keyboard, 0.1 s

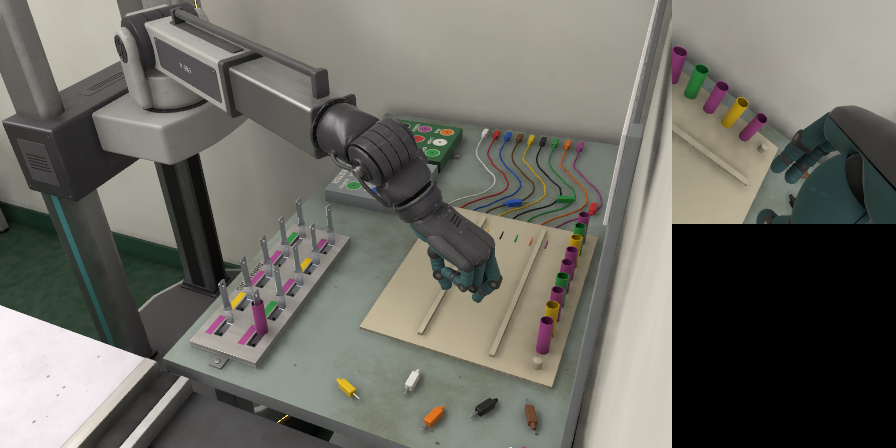R 137 591 673, 0 100 1, 89 1 -46, 32, tips 15 24 122, 24 71 123, 6 71 123, -9 31 78, -18 32 70. Base. Camera 1517, -4 57 82, 100 7 0

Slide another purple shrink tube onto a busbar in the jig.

> d22 f3 s3
